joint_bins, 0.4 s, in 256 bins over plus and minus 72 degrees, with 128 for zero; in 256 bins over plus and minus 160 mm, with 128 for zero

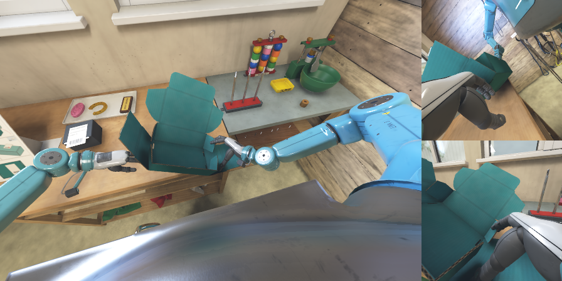R joints 65 53 -123 116 139 40 -16, 375 -117 56, 11 68 -72, 99 -6 10, 96, tips 15 -22 119, 21 102 125, 4 110 125. L joints 26 55 -43 97 119 -56 -83, 379 187 103, 3 -42 -91, -7 90 -42, 48, tips 15 -15 124, 21 -79 125, 4 -78 125. Torso joints 415. Base. Head -15 57. Camera 103 -19 608, 52 -14 -84, -27 -96 0

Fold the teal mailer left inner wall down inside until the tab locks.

130 127 127 132 133 131 124 255 128 128 128 128 128 128 128 128 128 125 130 131 121 133 123 119 129 128 128 128 128 128 128 128 128 128 128 128 128 128 128 128
